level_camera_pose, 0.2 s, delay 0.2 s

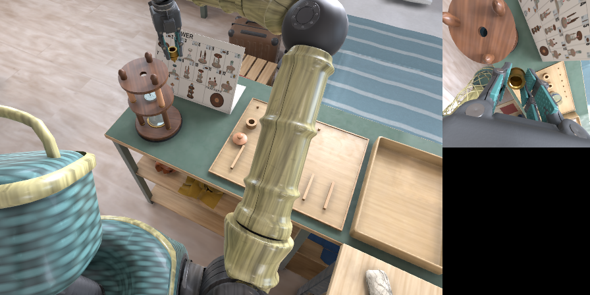R -177 644 809, 0 100 -1, 94 0 34, 29. Camera 1065, -2 84 55, 100 2 0
R456661452500600499594500534029

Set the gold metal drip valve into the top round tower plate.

R432659455500600499594500534000
